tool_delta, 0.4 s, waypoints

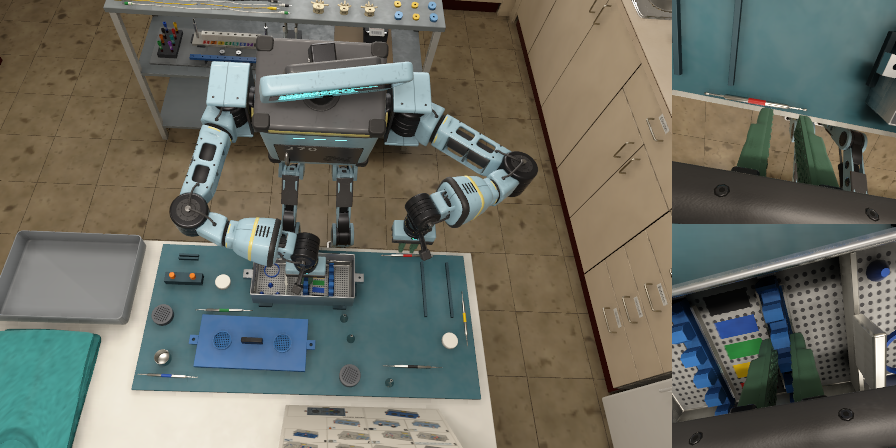R -18 1316 528, 0 100 -1, -100 0 2, 13. L 268 1194 583, -1 100 0, -100 -1 3, 21. Base. Camera 1358, 5 88 48, 100 -5 0

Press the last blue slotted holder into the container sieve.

R498500502500498500515 L500500500 B501500500
